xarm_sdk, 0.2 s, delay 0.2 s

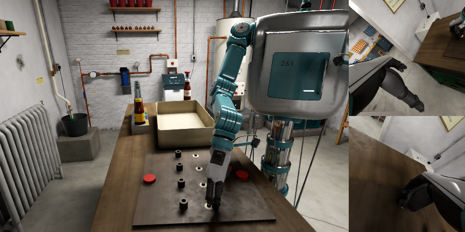R 614 -224 47, 1 0 -100, 99 -16 0, 13, tips 15 32 124, 24 61 126, 6 60 125. L 436 129 260, 0 0 -100, -100 0 0, 96, tips 15 12 123, 21 -106 124, 4 -106 125. Base. Camera 1066 -166 453, -87 -35 -34, -37 93 -1
right.set_servo_cartesian([613.8, -223.7, 46.9, 179.7, -0.2, 80.9])
right.set_gripper_position(118)
right.move_thumb(15.1, 32.4, 124.2)
right.move_index(24.1, 61.0, 125.7)
right.move_middle(6.2, 60.4, 125.0)
left.set_servo_cartesian([436.3, 129.3, 259.9, 180.0, 0.0, -90.0])
left.set_gripper_position(850)
left.move_thumb(15.2, 12.0, 123.1)
left.move_index(21.2, -105.7, 124.2)
left.move_middle(4.1, -106.2, 125.3)
base.move(0.0, 0.0, 0.0)

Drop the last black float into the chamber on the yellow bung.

right.set_servo_cartesian([602.6, -236.5, 71.9, 180.0, 0.2, 80.4])
right.set_gripper_position(5)
right.move_thumb(15.8, 39.3, 122.2)
right.move_index(23.6, 56.9, 124.4)
right.move_middle(6.2, 58.5, 124.4)
left.set_servo_cartesian([436.4, 129.3, 260.0, 180.0, 0.0, -90.0])
base.move(0.0, 0.1, 0.0)
